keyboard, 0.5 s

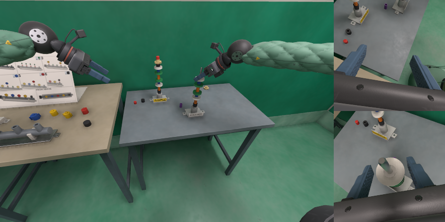R 173 293 636, -55 71 45, 63 0 78, 61. L -255 228 506, 65 71 28, 39 0 -92, 80. Camera 545, 0 64 77, 100 0 0

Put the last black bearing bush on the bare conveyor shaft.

R> d68 r17 s19 L> r1 s1
